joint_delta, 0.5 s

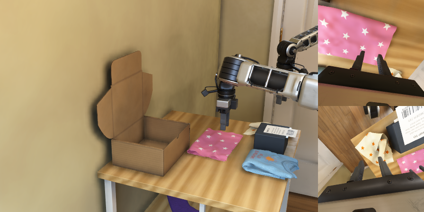R joints 124 46 -126 120 -74 70 -118, 376 -187 146, 0 0 -100, -3 100 0, 41. L joints 95 6 -113 67 105 -72 75, 511 17 59, -1 0 -100, 31 -95 0, 37. Torso joints 360. Base. Camera -257 1237 652, 64 -69 -34, -74 -68 0

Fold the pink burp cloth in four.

R507543502539483515523500 L447435500391490509468500 B500500500
